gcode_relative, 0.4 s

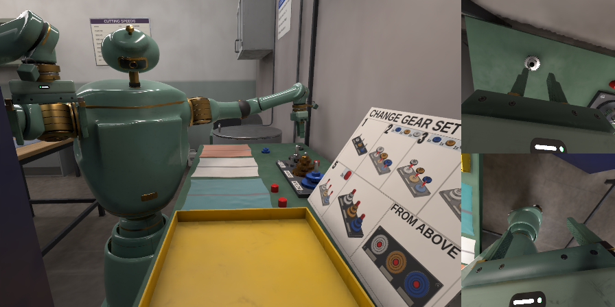R 331 -245 220, 0 0 -100, 0 -100 0, 110. L 213 762 82, 5 7 -100, 83 -55 0, 38. Base. Camera 1017 -241 322, -79 56 -26, 58 81 -1

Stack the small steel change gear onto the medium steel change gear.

T2 G91 G1 X-10.0 Y10.0 Z-25.2
